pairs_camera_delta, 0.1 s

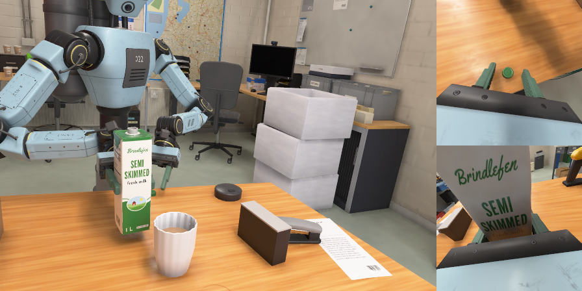R -185 88 728, 48 46 -75, -86 8 -51, 66. L -197 116 995, -18 86 -47, -98 -13 14, 56. Camera 445, 9 -95 -29

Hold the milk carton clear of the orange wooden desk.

R: position x=+0 y=-2 z=+0 rotation rx=-0.3 ry=-0.1 rz=-0.1 grip=-6 | L: position x=-2 y=+14 z=+1 rotation rx=-0.1 ry=+0.0 rz=-0.1
